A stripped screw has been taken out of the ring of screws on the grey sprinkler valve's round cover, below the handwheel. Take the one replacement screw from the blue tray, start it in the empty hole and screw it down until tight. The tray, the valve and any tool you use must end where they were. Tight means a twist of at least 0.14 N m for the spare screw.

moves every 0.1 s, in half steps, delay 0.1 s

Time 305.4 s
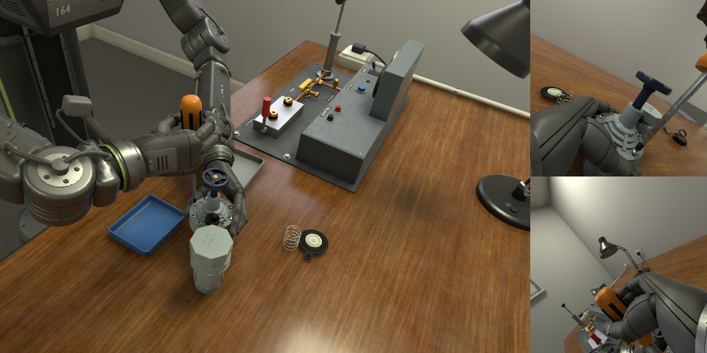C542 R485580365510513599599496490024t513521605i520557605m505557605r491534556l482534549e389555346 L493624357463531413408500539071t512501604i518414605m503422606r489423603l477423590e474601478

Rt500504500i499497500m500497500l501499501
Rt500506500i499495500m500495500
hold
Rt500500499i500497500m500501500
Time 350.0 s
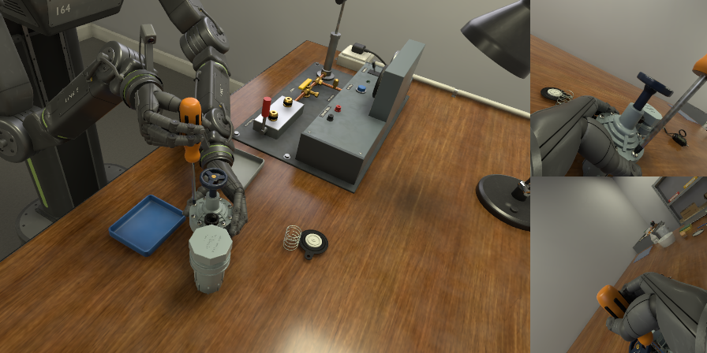C542 R488581361595509471471499404011t513528603i519550605m505551604r491536547l482535543e396626403 L493624357463531412408501539072t511502604i518413605m503422607r489423603l477423590e474601477

hold
hold
hold
R500498502
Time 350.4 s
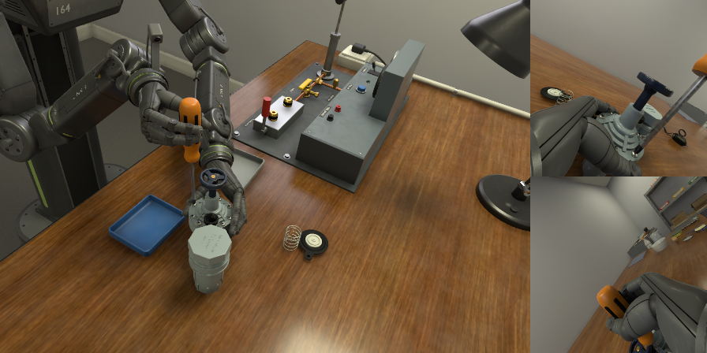C542 R487581361594509466466499406011t513528603i519550605m505551604r491536547l482535543e397626403 L493624357463531413408501540072t511502604i518413605m503422607r489423603l477423590e474601477

R500494502t499514495i499492497m500492496
Rt500505499i500497499m500497499
Rt500499500i500501500m500501500
Rt500499500i500501500
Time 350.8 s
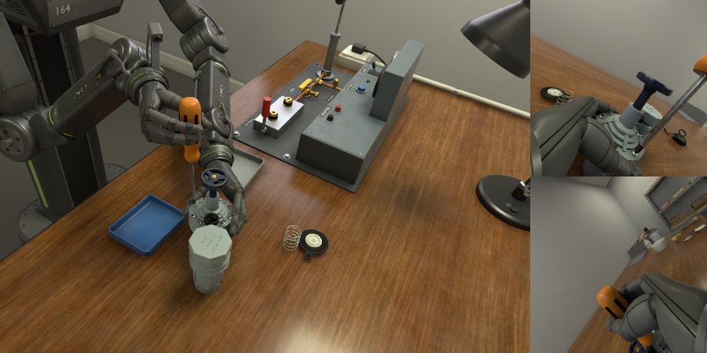C542 R487581361594509466466499406011t513527603i519550604m505551605r491536547l482535543e397626403 L493624357463531413408501540072t512502604i518413605m503422607r489423603l477423590e474601477

Rt500499500i500502500m500502500
Rt500498500i500502500m500502500
Ri500502500
hold
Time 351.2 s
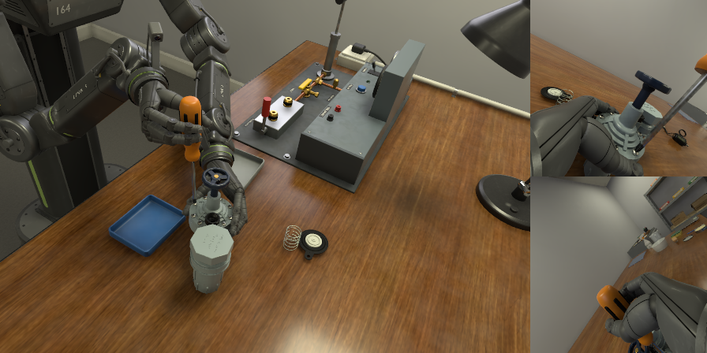C542 R488580361594509466466499406016t513525604i520553605m505553605r491536547l482535543e397626403 L493624357463531413408501539072t514502604i518413605m503422607r489423603l477423590e474601477

R500498502500496500500i500502500m500502500r500500501l500500501
R500498502500474500500t500499500i500502500m500503500r500500503l500499503e465496456
R500500502498450500500t500498501i500502501r500499503e431486415
R498500500498430500500r501498506l501498505 Lt499480501i498509502r502502500
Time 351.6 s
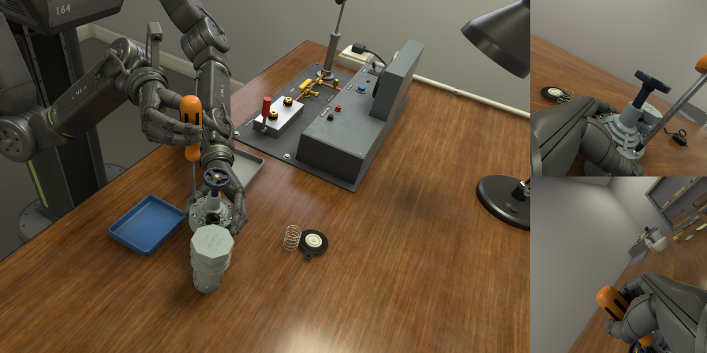C542 R488580361595509469469499405019t513524603i520555605m505555605r491536548l482535544e396625402 L493624357463531413408500539071t514502604i518413605m503422606r489424603l477423590e474601477

R496500502498420502500
R496498502498416502500i500501500l500500502e387430360
R496498504496416502500r500500502l500500501
R496498504496416500500l500500501 Lt498479501i499507502
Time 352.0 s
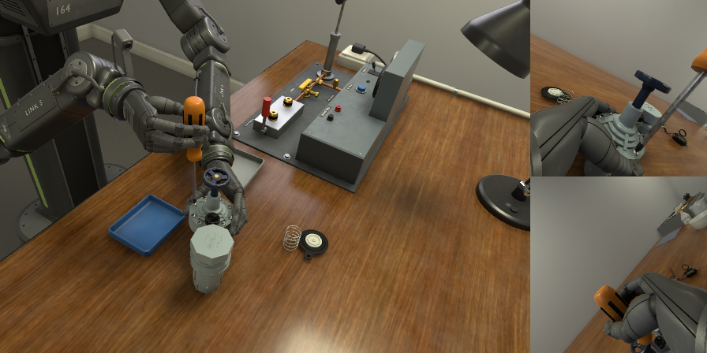C542 R488581362599509508509497400023t513522604i520556606m505557605r492534554l482533548e381620383 L493624357463531413408500539071t514502604i517414605m503422606r490423603l477423590e474601477

R496496504498418500500e415340354
R494494500500432500500
R494496496500448502500 Lt497480501r501501500
R494496496500460502500
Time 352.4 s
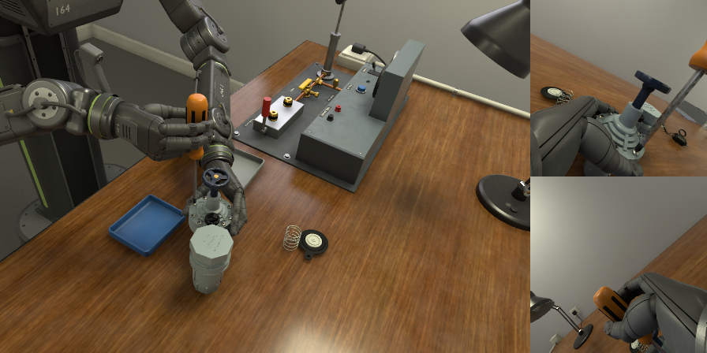C542 R488581365586510551551495414023t513522604i520557605m505557605r492534555l482533549e367599361 L493624357463531413408500539072t513502604i518412605m503422606r490423603l477423590e474601477

R496498498498466502500
R498498498498470500500
R496498496498472500500
R495498492500472500500l500500501
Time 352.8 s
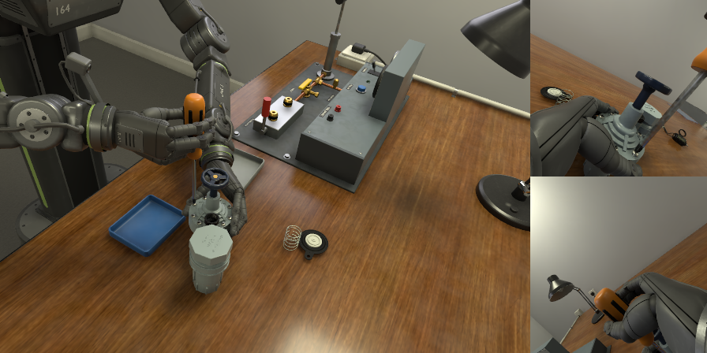C542 R488580366573510568569495427023t513522604i520557605m505557605r492534555l482533549e366579350 L493624357463531413408500539072t512502604i518412605m503422606r490423603l477423590e474601477

R493498492500472502500
R492500493498470502500
R494502500498468502500
R498502502496458502500
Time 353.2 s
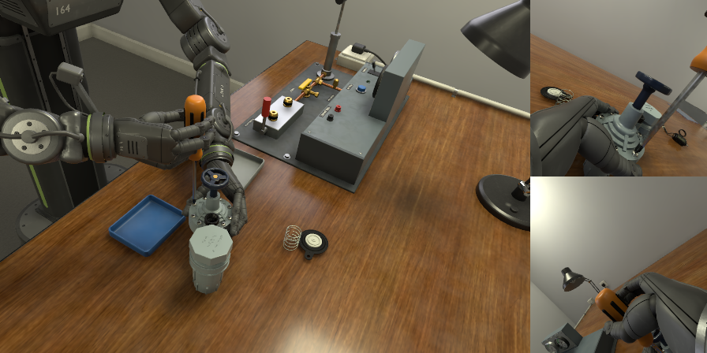C542 R487580364561510578579495439023t513522604i520557605m505557605r492534555l482533550e369562346 L493624357463531413408500539072t512502604i518412605m503422606r490423603l477423590e474601477

R500502504496444502500
R500502502496430504500
R500502502496420504500
R498500502496430504500
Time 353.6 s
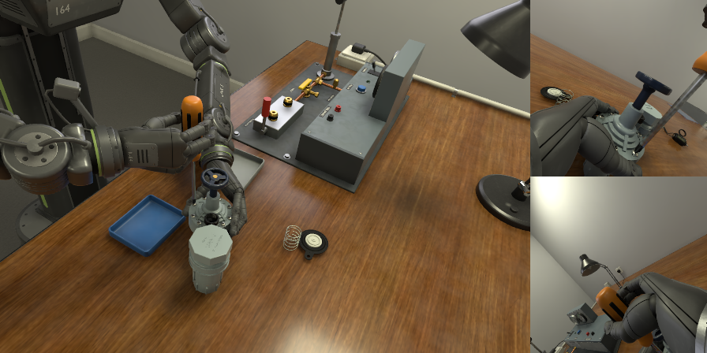C542 R486580365538511592593494463023t513522604i520557605m505557605r492534555l482533550e378556345 L493624357463531413408500539072t512502604i518412605m503422606r490423603l477423590e474601477

hold
R496496504498478502500
hold
R498498504500498500500t500505500i500494500m500496500
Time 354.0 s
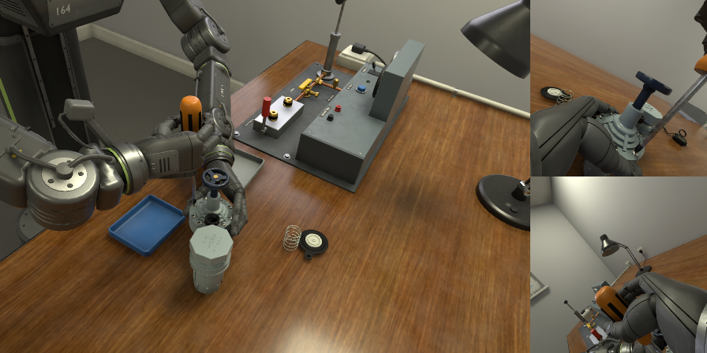C542 R485581365508513599600496492024t513521605i520557605m505557605r492534555l482533550e391555346 L493624357463531413408500539072t512502604i518412605m503422606r490423603l477423590e474601477

Lt500480501m500513498
Rt500503500i500494500m500496500
Rt500505499i500498499m500498499
Rt501514496i499494498m500495498r500500499l501500498
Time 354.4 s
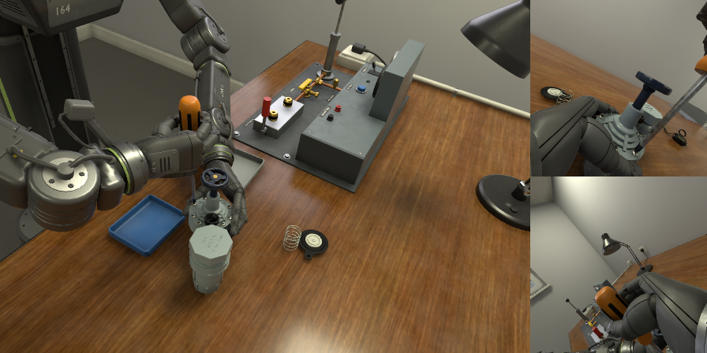C542 R484581365507513599600496493020t513523605i520554606m505555605r492534555l482533550e391555347 L493624357463531413408500539072t512502604i518412605m503422606r490423603l477423590e474601477

R500498502t502523492i498490496m500491496r500500497
R500500502t502524491i498489496m499490496
R500502502t502523491i498487495m499489495r500500498l501500498
R500504504500510500500i499488496m499490496r500500498
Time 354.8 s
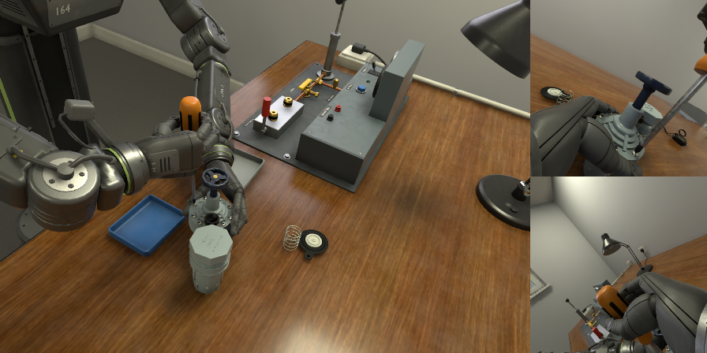C542 R485581365508513599600495493014t513526604i519553605m505553605r492535552l482533548e391555347 L493624357463531413408500540072t512502604i518412605m503422606r490423603l477423590e474601477

R500504504502528500500t501521492m500491496r500500498l500500498
R498504504502544500500r500500498l500500498
R498502504502556498500m500494497r500501498l500500498
R498500504502560498500 Lt502479502
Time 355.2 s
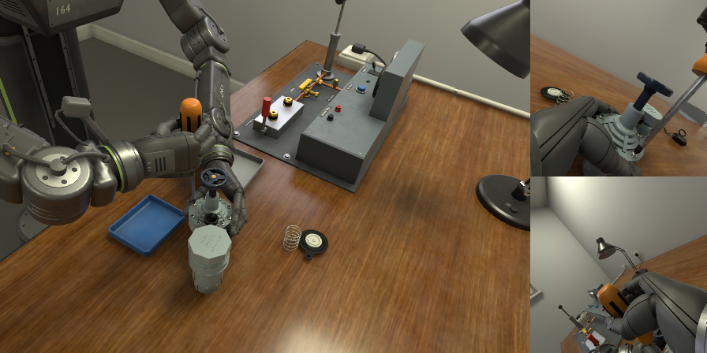C542 R485581365519513597598495482011t514528603i520551605m505550604r492535550l482533546e386556346 L493624357463531413408501540072t511502604i518412605m503422606r490423603l477423590e474601477

R500500504502562498500r500501498l500500498
R500500504504560500500
R500500504504556500500
R500500504502550500500
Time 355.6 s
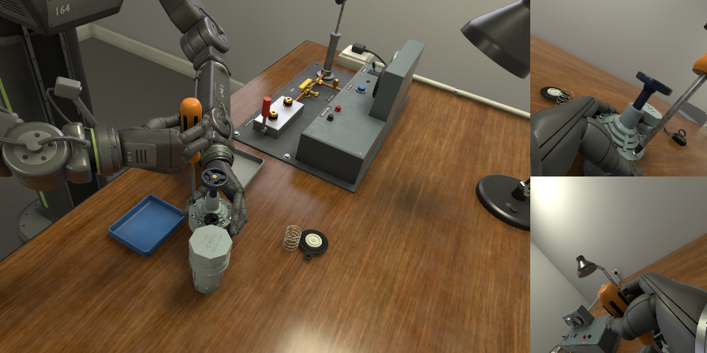C542 R486581365550511586587494451010t514528603i520551604m505550603r492537548l482533544e374558345 L493624357463531413408501540073t512503605i518412605m503422606r490423603l477423590e474601477

R501502508500540502500
R501502512500528502500
R499500512502522502500e483640543
R496502502502522500500e486648555
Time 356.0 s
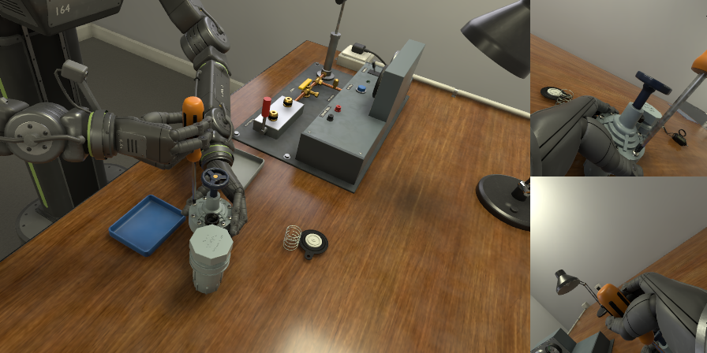C542 R488581365569511572572495431010t514528603i520551604m505550603r492537547l482533544e367570348 L493624357462531413408501540073t513503605i518412605m503422606r490423603l477423590e474601477

R492502493502524498500
R493502492502532498500
R496502494502542498500
R498502496504554498500
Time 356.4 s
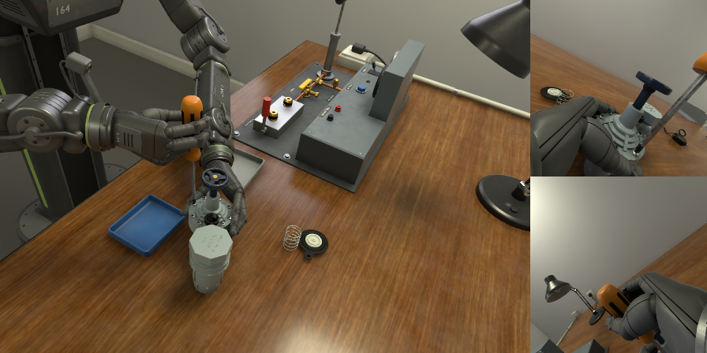C542 R487581365577511563564495423010t514528603i520551604m505550603r492537547l482533544e365592356 L493624357462531413408501540073t512503605i518412605m503422606r490423603l477423590e474601477

R498502496504562498500
R500502496504564498500t499520492m500496499l500501500
R500500498504564496500
R502500498504564496500
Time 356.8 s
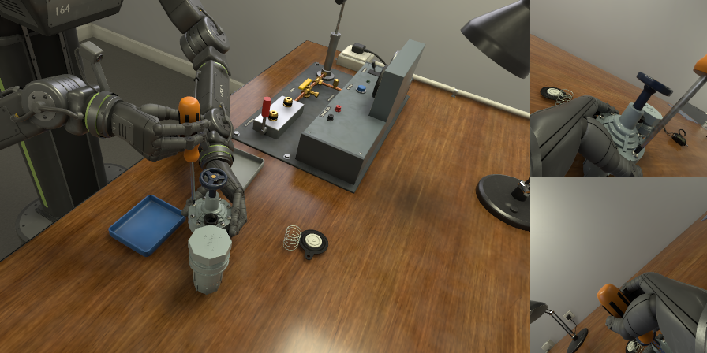C542 R487581364592511538539496408010t514528603i520551604m505550603r492537547l482533544e373615376 L493624357463531413408501540073t511503604i518412605m503422606r490423603l477423590e474601477

R502500500504564498500e582556626
R502500502502562498500e574532599 Lt503479501i497509502r500501501
R504500504502562498500e564516570
R504498504502562498500e561506548
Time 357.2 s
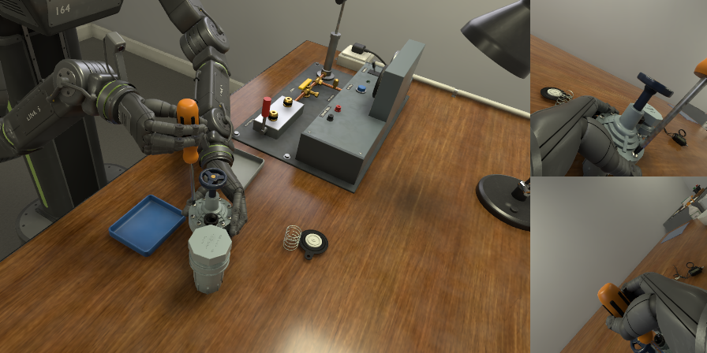C542 R487581362599510505505498400010t514529603i520551604m506550604r492537547l482534543e385626396 L493624357463531413408501540073t511503604i518412605m503422606r490422603l477423590e474601477

R504498504502562496500e564498536
R504498506500552496500
hold
R504498506498516498500
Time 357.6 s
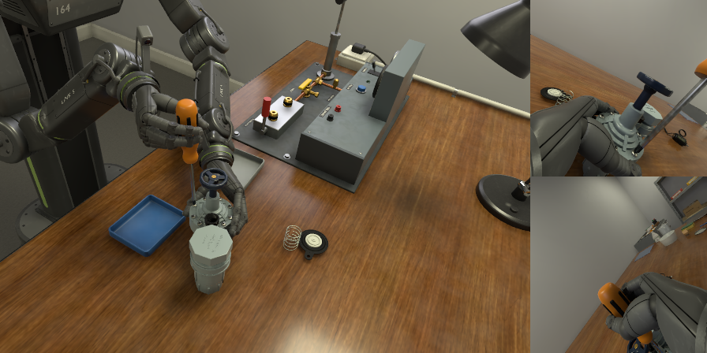C542 R487582361596510472472499404010t514529603i521551604m506550604r492537547l482534543e394626403 L493624357463531413408501540071t512501605i517414605m503421606r489422603l477423590e474601477

hold
Lt504480501i498508502r501500500
hold
hold
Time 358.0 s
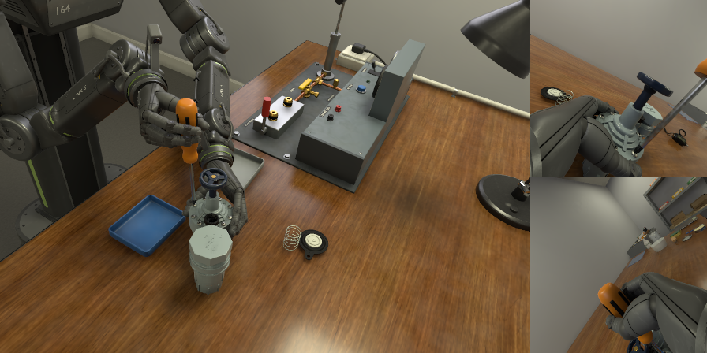C542 R487582361593509466466499406010t514529603i521551604m506550604r492537547l482534543e397626405 L493624357463531413408501540071t512501604i517414605m503421606r489422603l477423590e474601477

R504494504t498518493l500501499
R504492504t498514495i498492497m499497498
R504490504t499505498i499497499m500499499l501500500
Rt500499500i500501500m500501500l500499501
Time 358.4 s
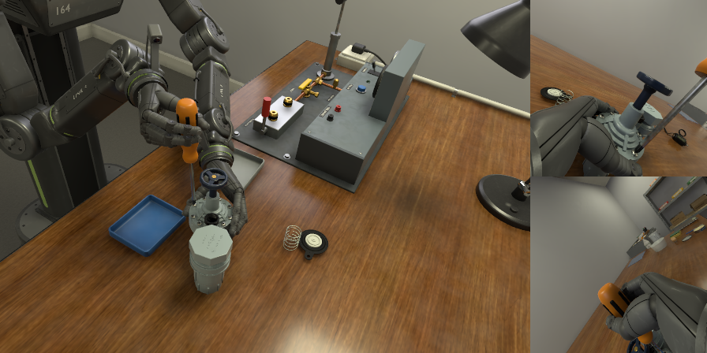C542 R487581361593510466466499406010t514529603i520552604m506550604r492537547l482535543e397626405 L493624357463531413408501540071t513501605i517413605m503421606r490421603l477423590e474601477

Rt500499500
Rt500499500i500502500m500502500
Rt500498500i500502500m500503500 Lt499481501i499509502
hold
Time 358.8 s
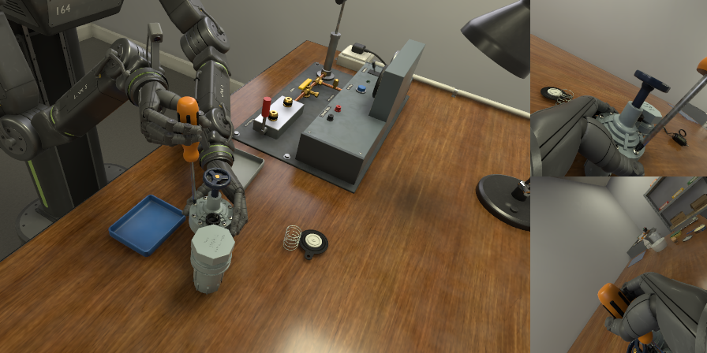C542 R487581361593509466466499406014t514526603i521554605m506551604r492537547l481534544e398626405 L493624357463531413408501540071t515501605i517413605m503421606r490421603l477423590e474601477

hold
R500498504500496500500e493498484
R500498502500474500500t499499500m500502500r500499502l501500501e463494448 Lt497480501m500514499
R500500500498450500500t499498501i500501501m500502501r500499503l501499503
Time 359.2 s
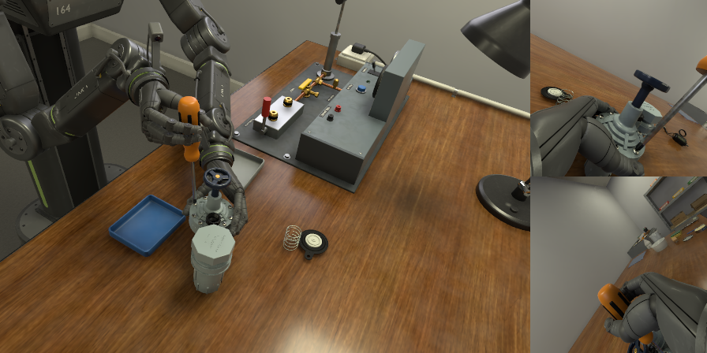C542 R488581361594509466466499406017t514525603i520555605m506554604r492536547l481534544e397626404 L493624357463531413408500539071t515501605i517414605m503421606r490421603l477423590e474601477

R498500500498430500500m500502501e403474386
R498498502496420500500t499498501
R496496504496416502500m500501500r500500502l500500501
R496496504496414502500i499501500r500498503l500500501
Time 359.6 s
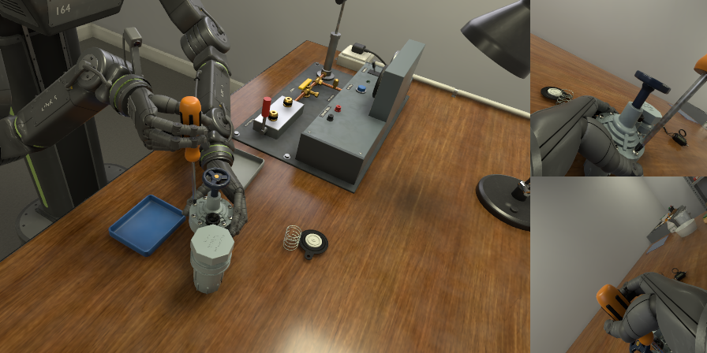C542 R488581362600509497497498400021t513523604i521556606m506556605r492536550l482533546e385623389 L493624357463531413408500539071t513501605i517414605m503421606r490421603l477423590e474601477

R496496504498414502500r500498503l500500501e400370347 Lt498480501i500507502r500501500
R496496504498418500500r500498503l500500501
R496494500500434500500r500500502l500500501e440338374
R494496496500450500500l500500501
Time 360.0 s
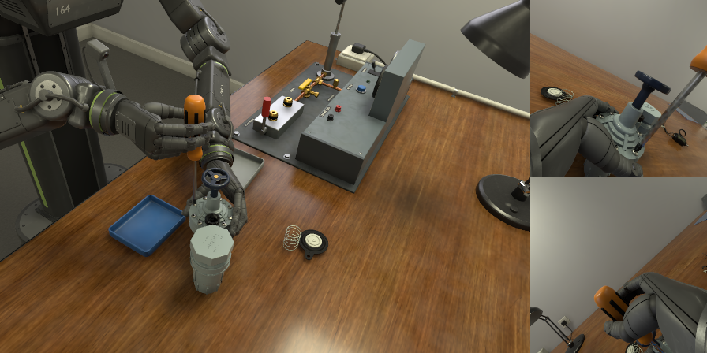C542 R488581365590510542543496410023t513522604i520557606m506557605r492533553l482533547e369606366 L493624357463531413408500539071t513501605i518413605m503421607r490421603l477423590e474601477

R494496496500462502500l500500502
R496498498500466502500
R498496500498468500500
R498498496498470500500
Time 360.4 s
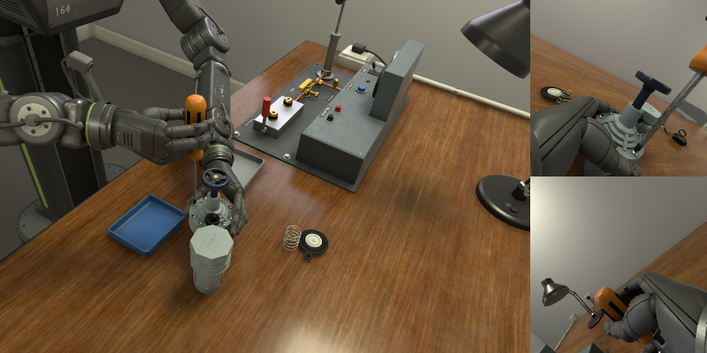C542 R488581365576510564565496424023t513522605i520557606m506557605r492534555l482533549e365584352 L493624357463531413408500539071t512501605i518413605m503421607r489421603l477423590e474601477

R495498492498472500500
R491498489500472500500
R492498493500470502500
R494500500498470502500
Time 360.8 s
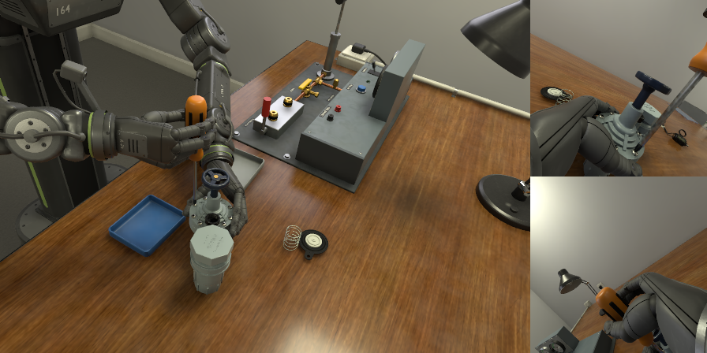C542 R487580365565510576576495435023t513522605i520557606m506557605r492534555l482533550e368565346 L493624357463531413408500539071t512501605i518413605m503421607r489421603l477423590e474601477

R498502502496462502500
R500502504496448502500
R500502502496432504500
R500500502496422504500
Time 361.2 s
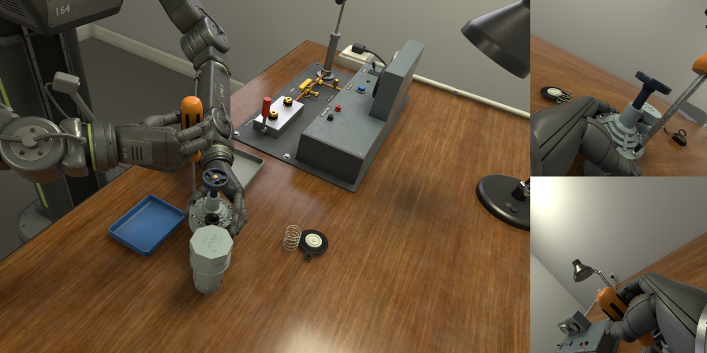C542 R486580365548510587588494452023t513522605i520557606m506557605r492534555l482533550e374558345 L493624357463531413408500539071t512501605i518413605m503421607r489421603l477423590e474601477

R498500502496428504500
R498500504498450502500
hold
hold
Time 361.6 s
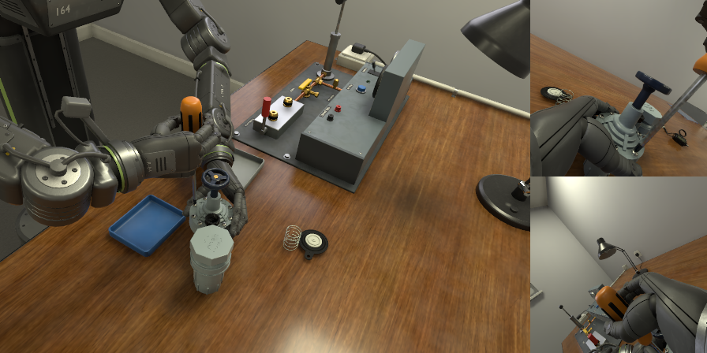C542 R485581365512513598599495489023t513522605i520557606m506557605r492534555l482533550e390556346 L493624357463531413408500539071t512501605i518413605m503421607r489421603l477423590e474601477

Rt500505500i500495500m500496500r500500501
Ri500494500
Rt499500500i500494500m500498500
Rt500504499i500498499
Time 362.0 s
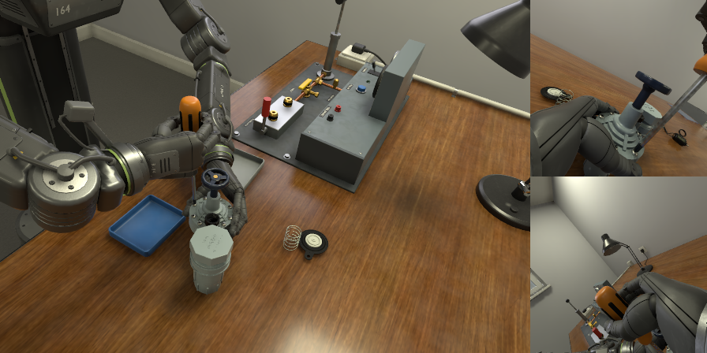C542 R485581365508513599600495493020t513523605i520555606m506556605r492534555l482533550e391556347 L493624357463531413408500539071t512501605i518413605m503421607r489421603l477423590e474601478

Rt501514496i499494498m499495498r500500499l501500499
Rt502523492i499491496m499491496r500500497l501500498
Rt502525491i498489496m499489496
R500502502i498488495m499489495l501500498
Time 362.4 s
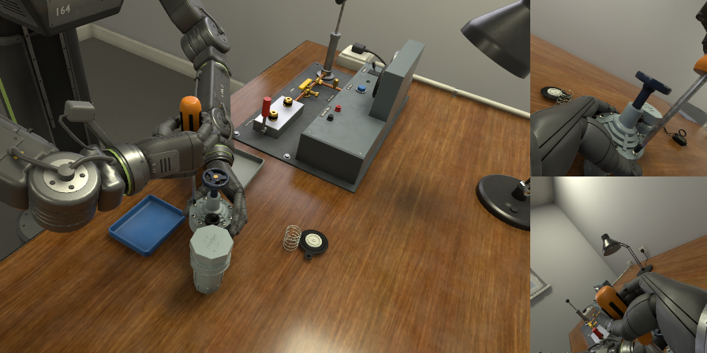C542 R485581365508513599600495493016t513526604i520553605m505555605r492534554l482533549e391556347 L493624357463531413408500539071t512501605i518413605m503421607r489421603l477423590e474601478

R500504504500506500500t502521492i498488496r500500498l500500498
R500504504500524500500
R498504504502542500500r499500498l500500498
R498502502502554500500
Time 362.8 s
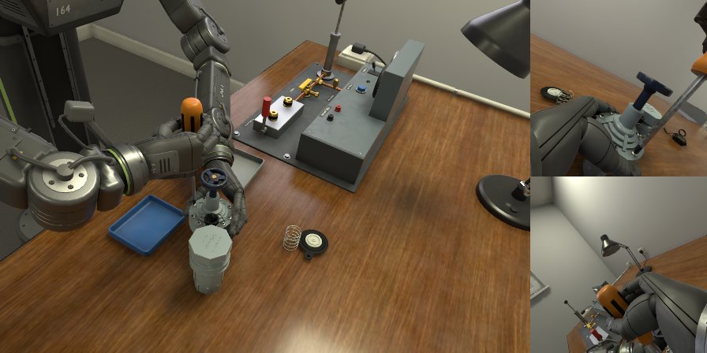C542 R485581365511513599599495490013t513528603i519553605m505554605r492535551l482533546e390556346 L493624357463531413408501540071t511501604i519414605m503421607r489421603l477423590e474601478

R498502502502558500500t501519493r500500498l500501498 Lt502480501i497508502
R500500504502560500500
R500500504504560500500
R498500504504560500500r500501498l500501499
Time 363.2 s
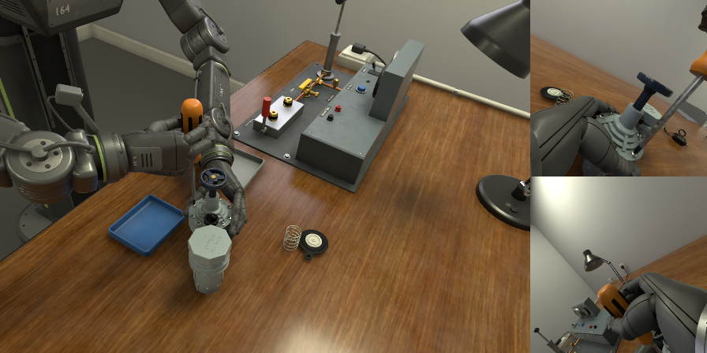C542 R486581365540512591592494460012t514528603i519553605m505553605r492535550l482534544e377557345 L493624357463531413408501540072t511501604i518413605m503421607r489421603l477423590e474601478

R500500506504554500500
R501502510502544502500
R501502512502530504500
R501502514502522502500e483634541
